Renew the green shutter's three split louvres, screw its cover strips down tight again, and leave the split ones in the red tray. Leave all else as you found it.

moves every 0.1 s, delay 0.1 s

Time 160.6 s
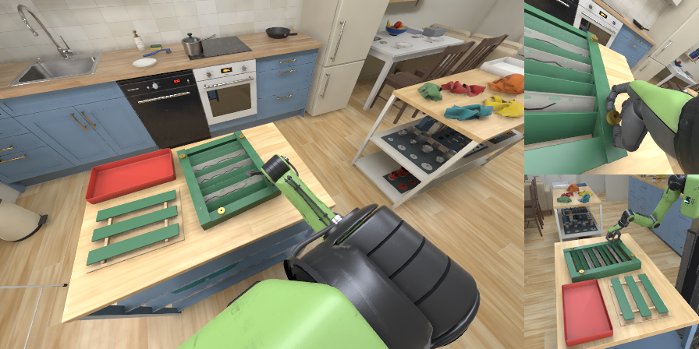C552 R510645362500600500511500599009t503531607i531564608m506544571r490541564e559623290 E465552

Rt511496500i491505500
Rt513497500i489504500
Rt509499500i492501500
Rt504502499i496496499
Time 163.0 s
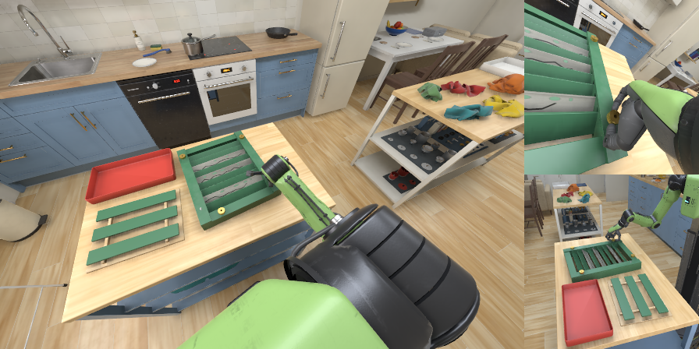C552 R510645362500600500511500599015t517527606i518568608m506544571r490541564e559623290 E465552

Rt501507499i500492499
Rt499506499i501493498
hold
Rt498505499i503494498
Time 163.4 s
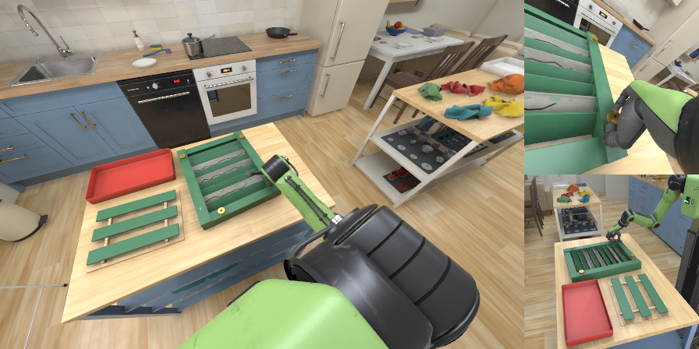C552 R510645362500600500511500599010t517530606i518565608m506544571r490541564e559623290 E465552

Rt497506498i504494498
Rt496506498i505493498
Rt496507498i504493498
Rt496507499i503493498
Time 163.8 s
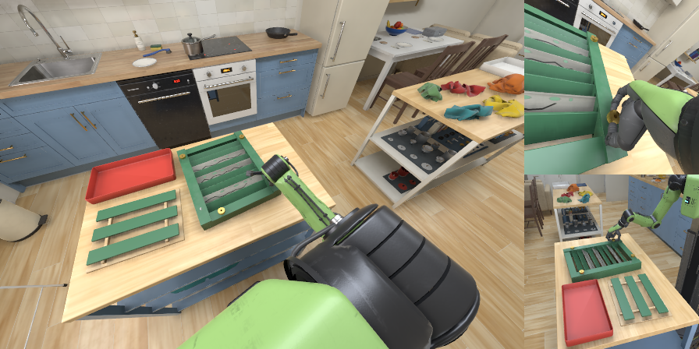C552 R510645362500600500511500599008t511531606i524563608m506544571r490541564e559623290 E465552

Rt497508499i502493498
hold
Rt497501500i502499500
Rt496498500i503502500
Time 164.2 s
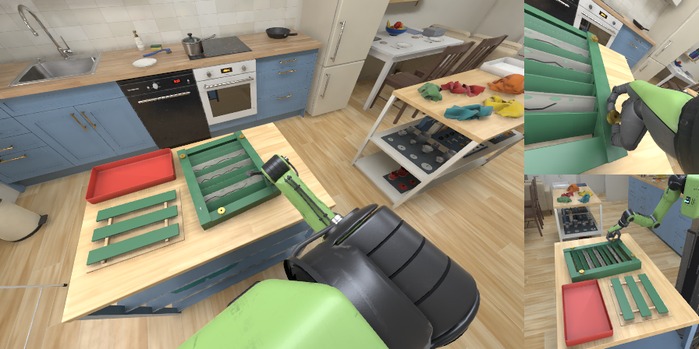C552 R510645362500600500511500599005t506533607i528560608m506544571r490541564e559623290 E465552

Rt496497500i503504500
Rt500497500i500505500
Rt507496500i495506500
Rt512496500i490505500
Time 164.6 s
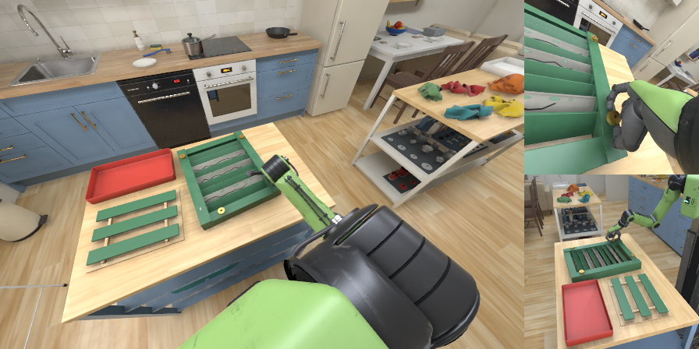C552 R510645362500600500511500599011t505529607i529566608m506544571r490541564e559623290 E465552

Rt512497500i489503500
Rt508500499i493499499
Rt504503499i497495499
Rt501506498i499492498
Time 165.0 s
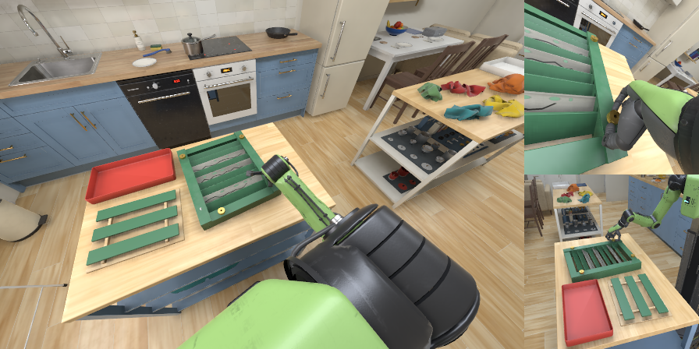C552 R510645362500600500511500599013t517528606i518567607m506544571r490541564e559623290 E465552

Rt499507499i500492499
Ri501494499
Rt498505499i502494499
Rt497505498i503494498
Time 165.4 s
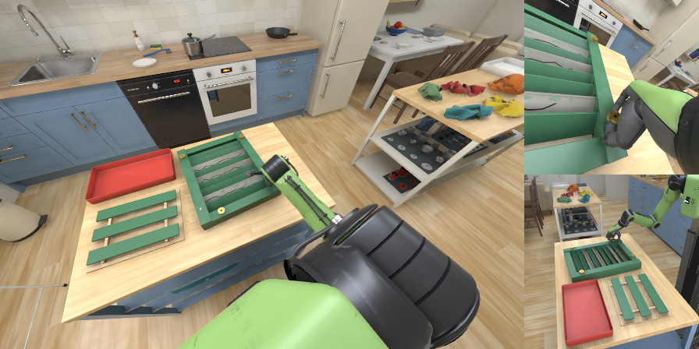C552 R510645362500600500511500599010t516530607i518565608m506544571r490541564e559623290 E465552

Rt496506498i504494498
Rt495507498i504493497
Rt496508498i504493498
Rt497508498i503493498
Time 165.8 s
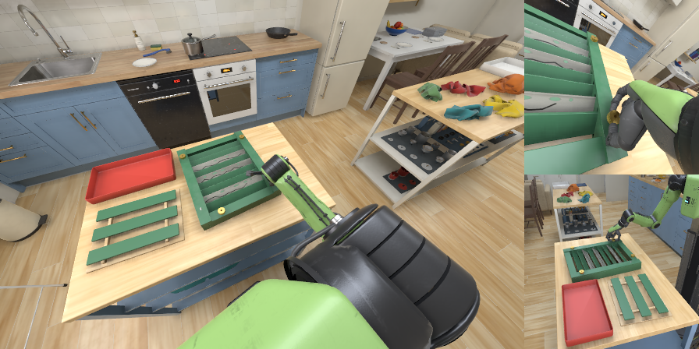C552 R510645362500600500511500599008t510531606i524563608m506544571r490541564e559623290 E465552

Rt498508498i502493498
Rt497502500i503498500
Rt496500500i503501500
Rt496497500i503504500
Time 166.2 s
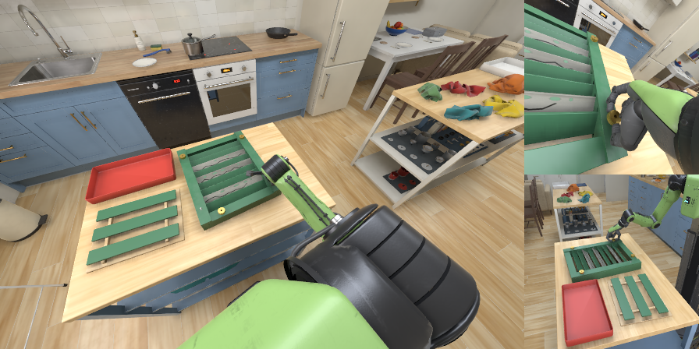C552 R510645362500600500511500599005t505532607i529561608m506544571r490541564e559623290 E465552

Rt498497500i501504500
Rt504496500i497505500
Rt510496500i491505500
Rt513497500i489504500
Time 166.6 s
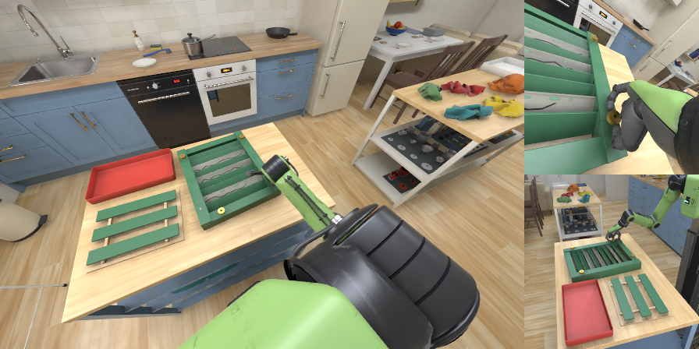C552 R510645362500600500511500599013t508528607i527567608m506544571r490541564e559623290 E465552

Ri491501499
Rt505502499i495497499
Rt502505499i499493499
Rt501507498i500492499
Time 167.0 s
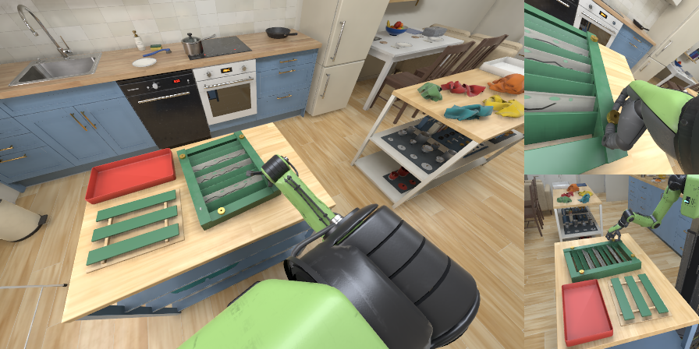C552 R510645362500600500511500599012t517528606i518566607m506544571r490541564e559623290 E465552

Rt499506499i501493499
Ri502494498
Rt497505498i503494498
Rt497506498i504494498
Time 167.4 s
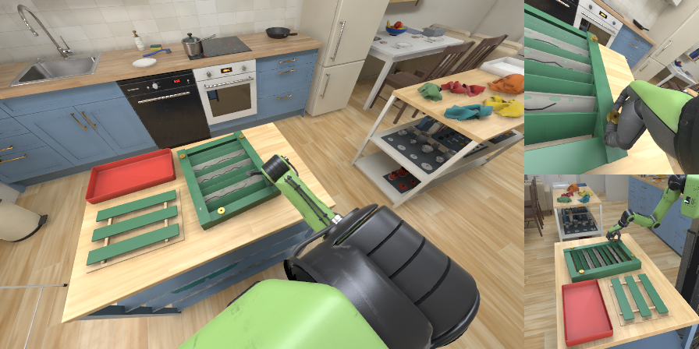C552 R510645362500600500511500599010t516530607i519565608m506544571r490541564e559623290 E465552

Rt496506498i504493498
Rt496507498i504493498
Rt496508498i503493498
Ri502493498
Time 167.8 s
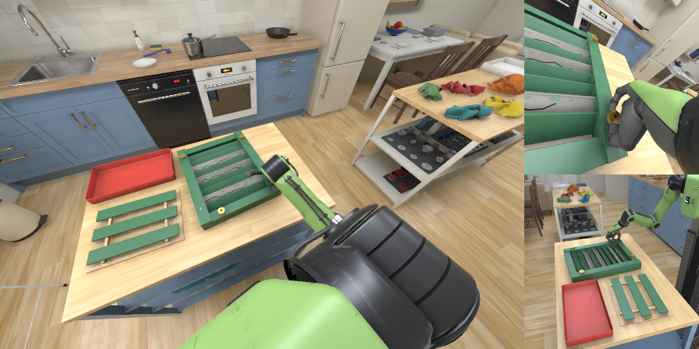C552 R510645362500600500511500599007t509531606i526562608m506544571r490541564e559623290 E465552

Rt499508498
Rt497501500i502500500
Rt496498500i503503500
Rt497497500i503504500
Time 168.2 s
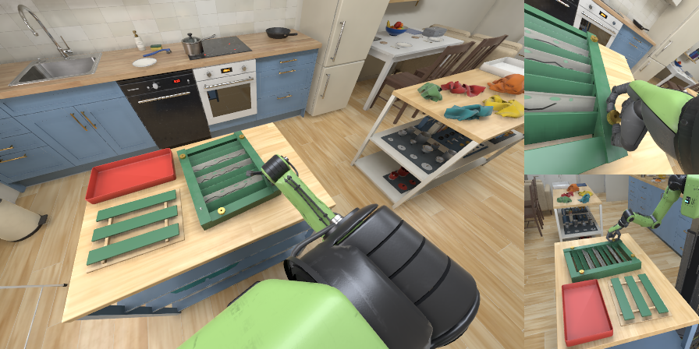C552 R510645362500600500511500599006t504532607i529561608m506544571r490541564e559623290 E465552

Rt501496500i499505500
Rt508496500i494505500
Rt512496500i489505500
Rt512497500i490503500
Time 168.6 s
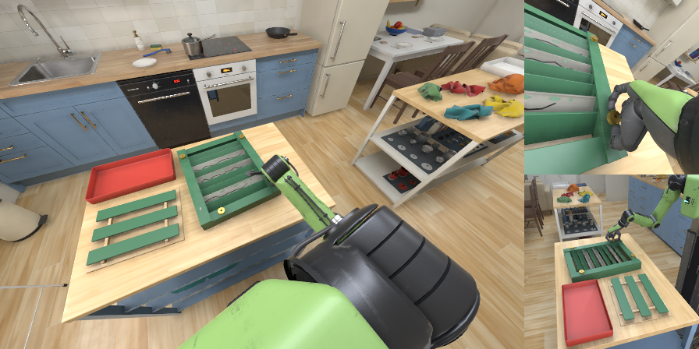C552 R510645362500600500511500599014t511528606i524568608m506544571r490541564e559623290 E465552

Rt507501499i494499499
Rt503504499i498494499
Rt501507498i500492498
Rt499506499i500493499
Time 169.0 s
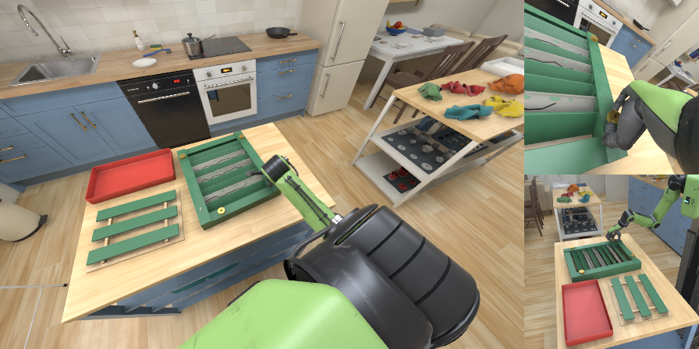C552 R510645362500600500511500599011t518529606i518565607m506544571r490541564e559623290 E465552

Rt498505499i501494498
Rt497505499i502494498
Rt497506499i504494498
Rt496506498i504494498
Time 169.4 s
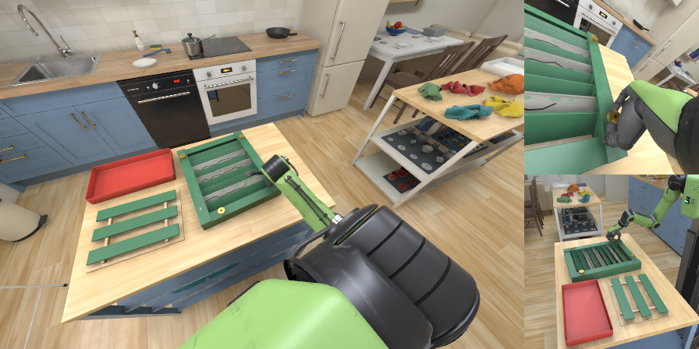C552 R510645362500600500511500599010t515530606i520564608m506544571r490541564e559623290 E465552

Rt496507498i504493498
Rt496507498i503493498
Rt497508498i502493498
Ri501493498
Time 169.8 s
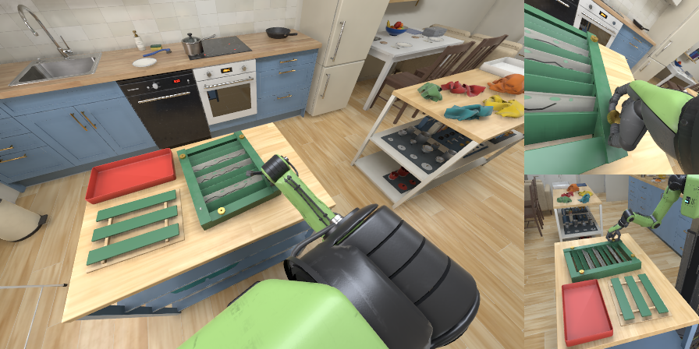C552 R510645362500600500511500599006t508532606i526561608m506544571r490541564e559623290 E465552

Rt498502500i503499500
Rt497499500i504502500
Rt496497500i503504500
Rt499497500i500504500
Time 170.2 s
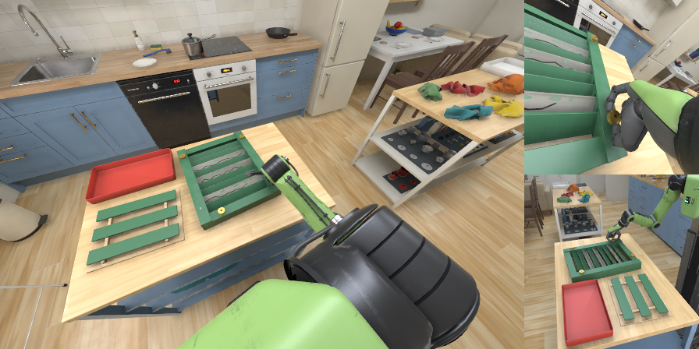C552 R510645362500600500510500599007t504532606i531562608m506544571r490541564e559623290 E465552

Rt505496500i495505500
Rt511496500i491505500
Rt513497500i489504500
Rt509499500i492501500
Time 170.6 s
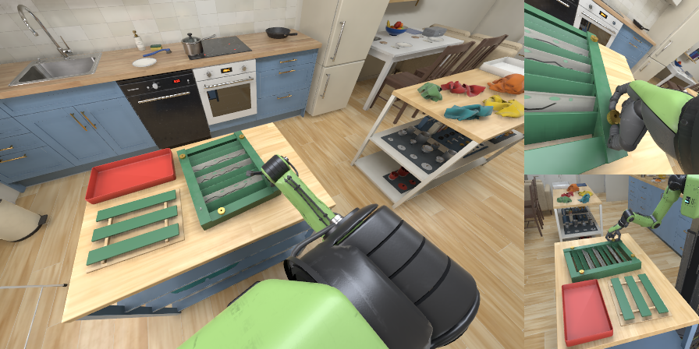C552 R510645362500600500511500599014t513527606i522568608m506544571r490541564e559623290 E465552

Rt504502499i496496499
Rt501506499i499492498
Rt500507499i500492498
Rt499506499i501494499
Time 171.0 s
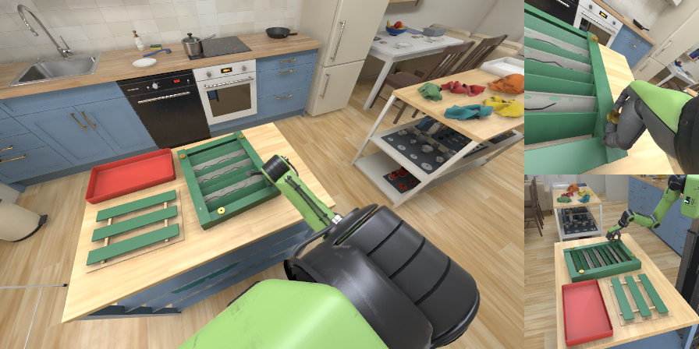C552 R510645362500600500511500599010t517529606i518564607m506544571r490541564e559623290 E465552

Rt498505499i502495499
Rt497505498i503494498
Rt497505498i504494498
Rt496506498i504494498
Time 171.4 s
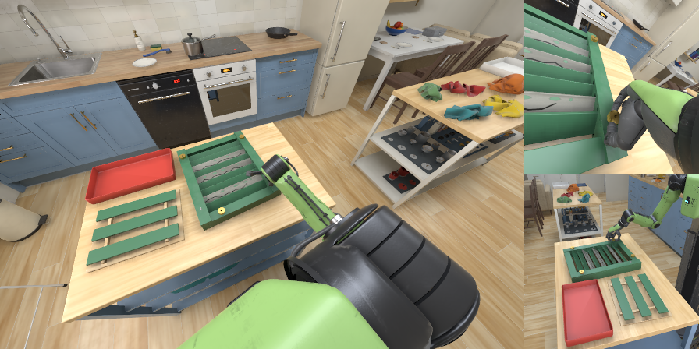C552 R510645362500600500510500599009t513530606i521564608m506544571r490541564e559623290 E465552

Rt497507499i504493498
Rt497508499i503493498
Ri502493498
Rt499507498
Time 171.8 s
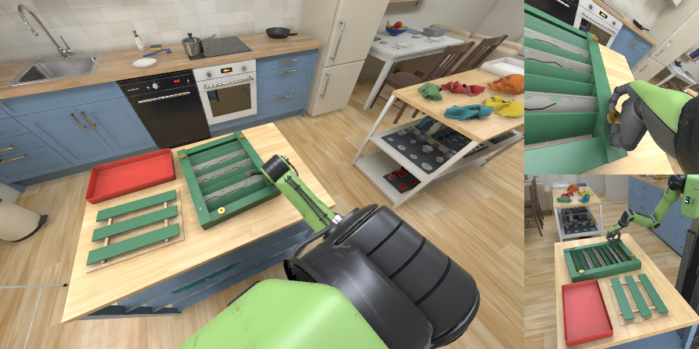C552 R510645362500600500510500599005t507533607i527561608m506544571r490541564e559623290 E465552

Rt497500500i502501500
Rt496497500i503504500
Rt498496500
Rt503496500i498505500
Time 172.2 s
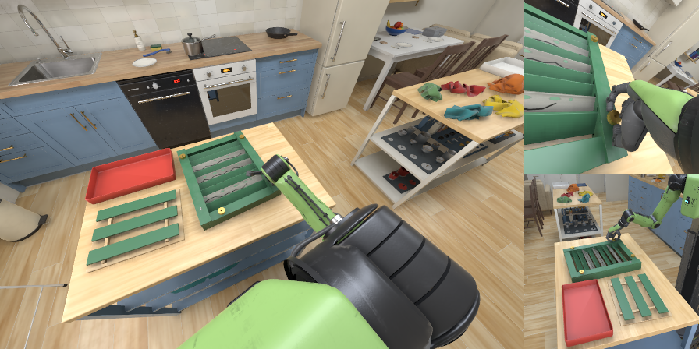C552 R510645362500600500511500599008t503531606i531563608m506544571r490541564e559623290 E465552

Rt509496500i492505500
Rt513496500i489505500
Rt511498500i491502500
Rt506501499i495498499
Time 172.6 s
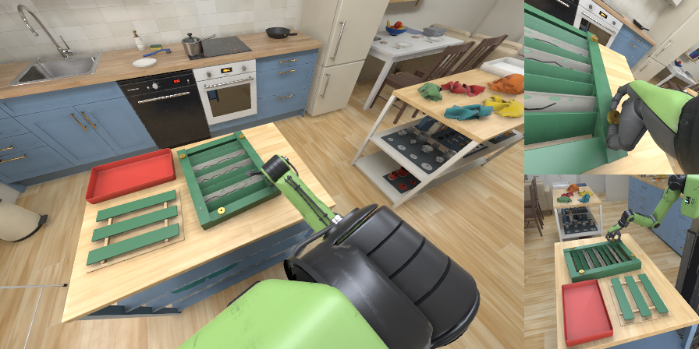C552 R510645362500600500511500599015t516527606i520569608m506544571r490541564e559623290 E465552

Rt502505499i498494499
Rt501507498i500492498
Rt499506499i501493499
hold
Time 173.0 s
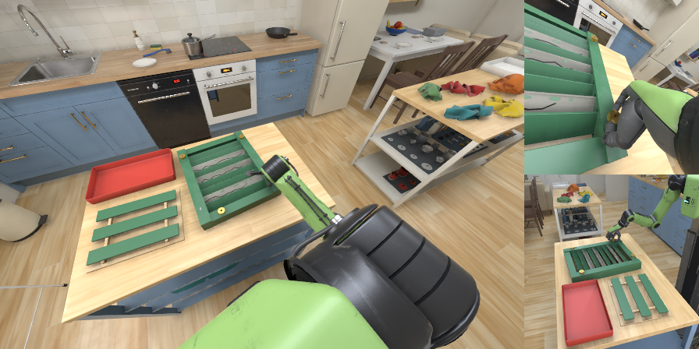C552 R510645362500600500511500599010t517530606i518564608m506544571r490541564e559623290 E465552

Rt498505499
Ri502495498
Rt498505498
Rt498505498i503494498
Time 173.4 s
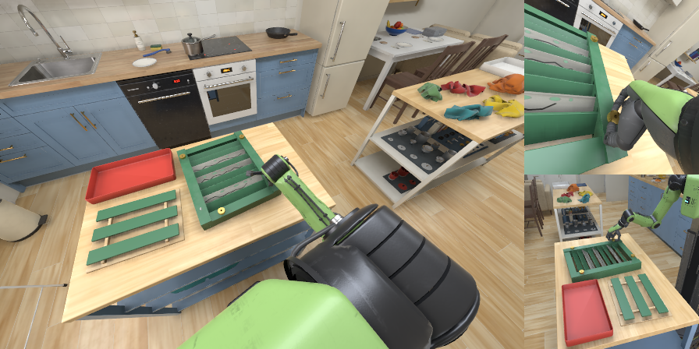C552 R510645362500600500511500599009t515530606i520564608m506544571r490541564e559623290 E465552

Rt498506498
Ri502494498
Rt499506499
Rt499500500i502500500
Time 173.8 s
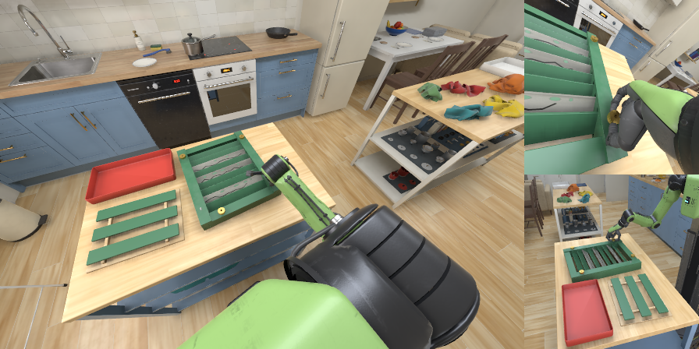C552 R510645362500600500510500599008t511531606i523563608m506544571r490541564e559623290 E465552

Rt499498500i502504500
Rt499497500i502505500
Rt500497500i499504500
Rt503498500i496503500
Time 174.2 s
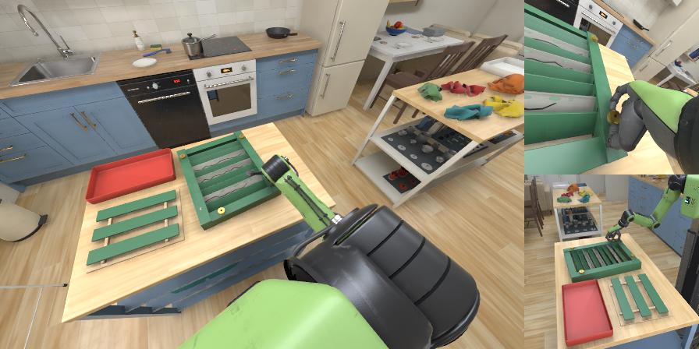C552 R510645362500600500511500599013t510528606i525568608m506544571r490541564e559623290 E465552

Rt506499500i494502500
Rt506499500i494501500
Rt505501499i497498499
Rt502504499i499495499
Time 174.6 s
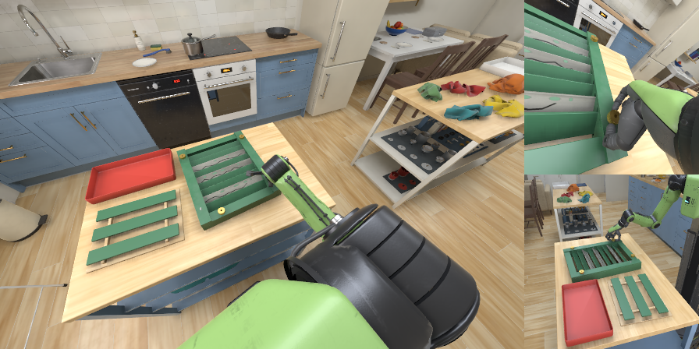C552 R510645362500600500511500599015t517527606i518569608m506544571r490541564e559623290 E465552

Rt501507499i500492499
Rt499507499i501492499
hold
Ri501494498
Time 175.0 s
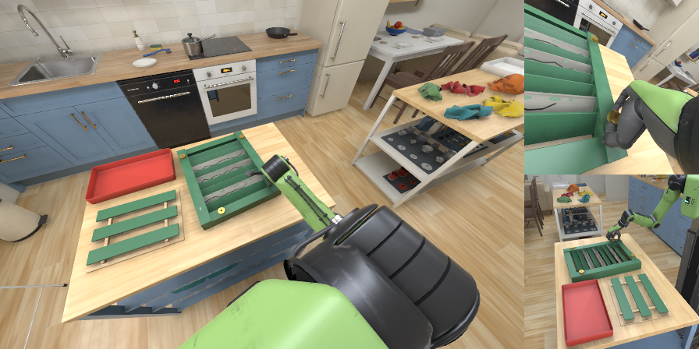C552 R510645362500600500510500599010t517529607i518565608m506544571r490541564e559623290 E465552

hold
hold
Rt499505498
Ri501494498
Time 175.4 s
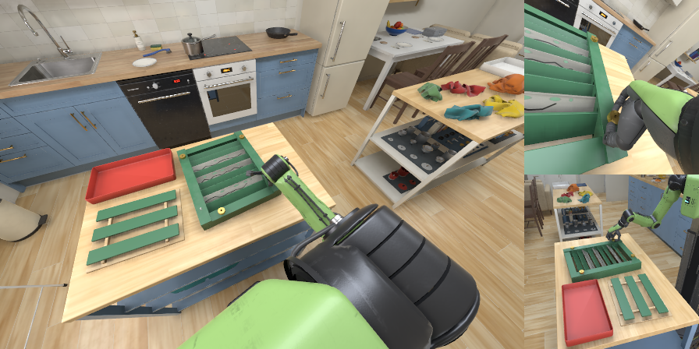C552 R510645362500600500510500599010t516529607i518565608m506544571r490541564e559623290 E465552

hold
hold
Rt501505498i501495498
Rt501503499i501498499
Rt500499499i501502499
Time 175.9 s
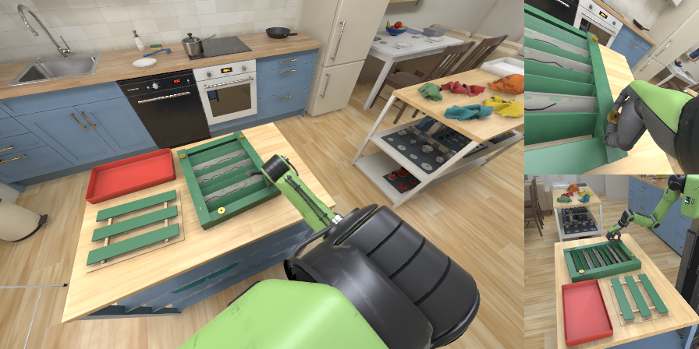C552 R510645362500600500511500599011t516529606i519565608m506544571r490541564e559623290 E465552

Rt500497500i501504500
hold
Ri499502500
Rt501500500
Ri498501500
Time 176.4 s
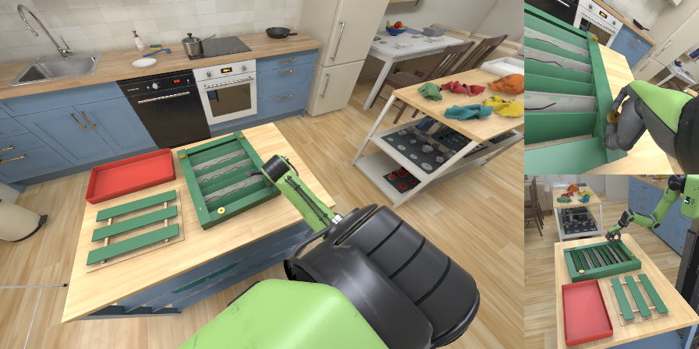C552 R510645362500600500511500599016t516526606i519569608m506544571r490541564e559623290 E465552

Rt500499500i501500500
Rt500498500i499500500m500499502r500500501
Ri499500500m500499503r500499502
Rt501500500i499499500
Rt501505500i500495500
hold
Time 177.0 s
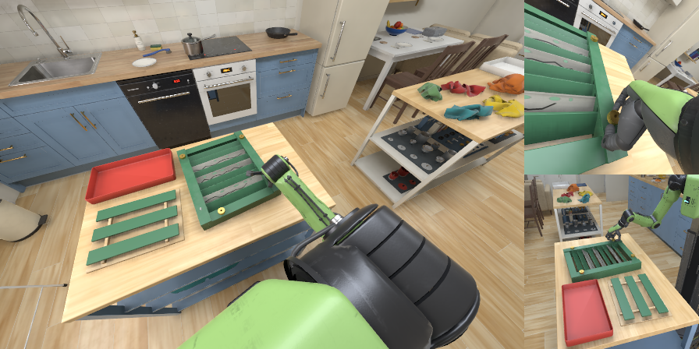C552 R510645362500600500511500599016t517525606i517569608m506543574r490540566e559623290 E465552

Ri500495500
Rt500498499i500499499
Rt500501499i501497498m500500499r500500499
Rt500504498i501495497m500500497r500500497
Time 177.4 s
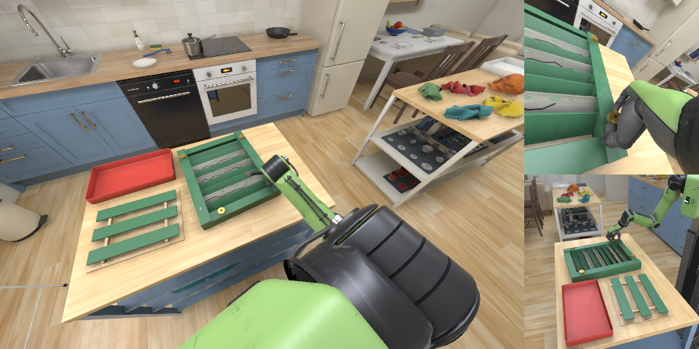C552 R510645362500600500511500599012t517527606i517565608m506543574r490540566e559623290 E465552

Rt500504499
Ri500495499m500500497r500500497
R500499499m500500497r500500497
R500497499m500500497
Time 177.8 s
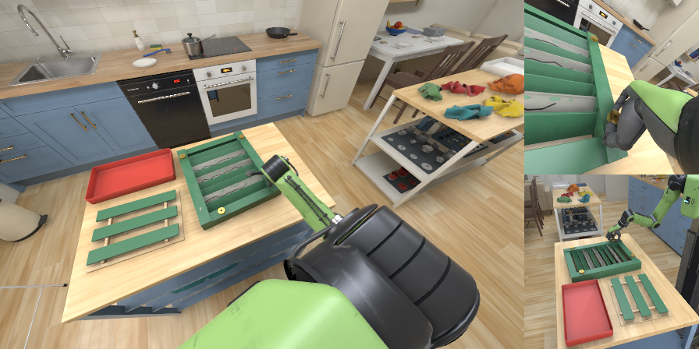C552 R510645362500600500511500599010t517529606i518564608m507543571r490540562e559623290 E465552

R500496500i501495498m500500497r500500497
R500494500500501500500m500500497r500501497
R500493500i501496498m500500497
R500494500500501500500
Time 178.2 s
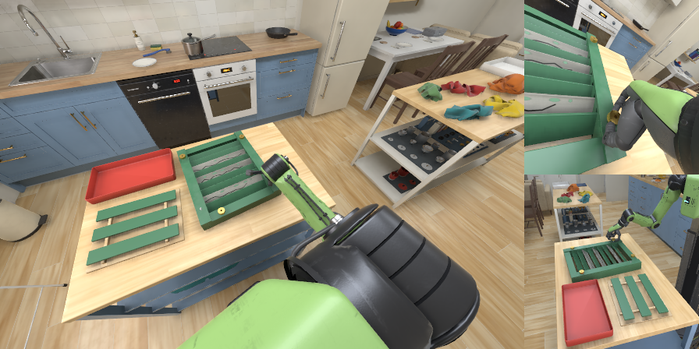C552 R510643362500600500511500599010t517529606i518564608m507544567r490541559e558623291 E465552

R500494500m500501498r500501499
R500494500
R500493500500501500500
R500493500
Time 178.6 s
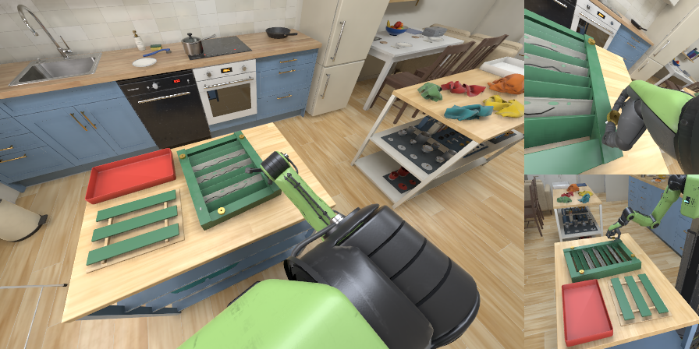C552 R510641362501600500512500599010t517529606i518564608m507544564r490542557e558622292 E465552

R500494500
R500497499500500500500
hold
R500500500
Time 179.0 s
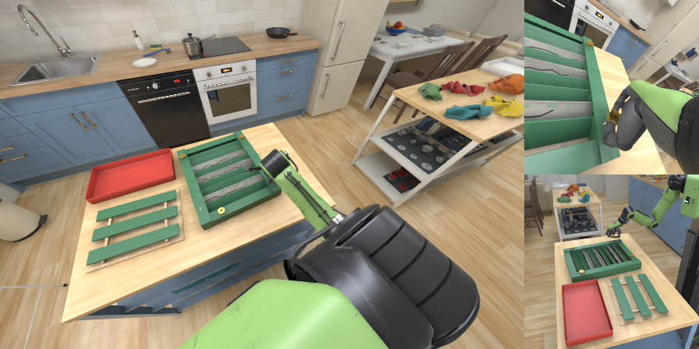C552 R510639362501600500513499599011t517529606i518564608m507545564r490542557e558622293 E465552

hold
R500500497500499499500
R503500488500496498500
R501501478501492498500
R492505469500487499500
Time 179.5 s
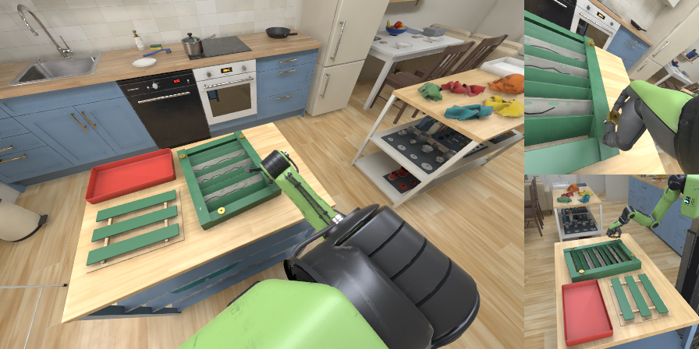C552 R511639359502600501509499600011t517529606i518564608m507545564r490542557e560623289 E465552

R481509466499483501500
R474511471499483502500
R475512479499485502500
R484513489499491501500
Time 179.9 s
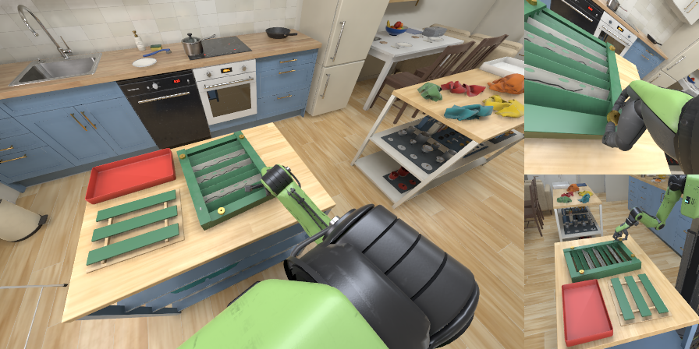C552 R504643347501600501487500599011t517529606i518564608m507545564r490542557e557627278 E465552

R494513496499496501500
R499510499
R500507500500499501500
hold
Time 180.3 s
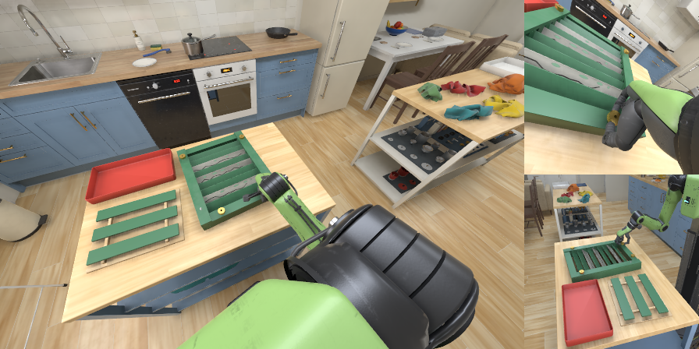C552 R501647345500600500481500598011t517529606i518564608m507545564r490542557e556628275 E465552

R499501500t500501499i500497499
R499500500500500500500t500501500i500499500
R500500500t500499500i500501500
Rt500497500i500502500
